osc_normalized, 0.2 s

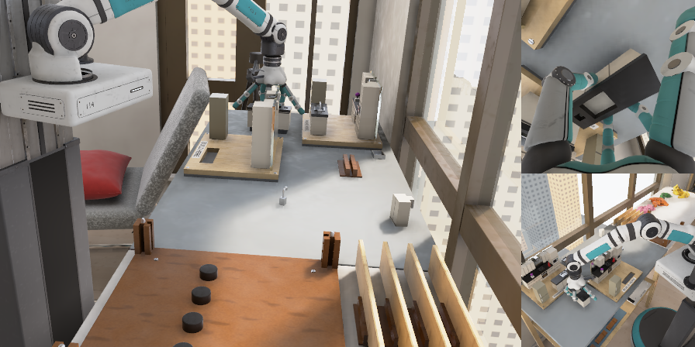R 346 640 64, 0 0 -100, -21 98 0, 60, tips 0 -38 146, 113 -36 129, 22 31 146, -22 30 146, -109 -35 132. Base. Camera 927 -974 518, -33 87 -37, 93 36 4

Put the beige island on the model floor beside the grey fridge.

[0.000, 0.000, 0.000, 0.000, 0.000, 0.000, 0.31, 0.000, 0.013, 0.003, 0.000, 0.000, 0.000, -0.006, -0.014, 0.002, 0.010, -0.005, 0.003, 0.000, 0.000, 0.000, 0.000, 0.000, 0.000]
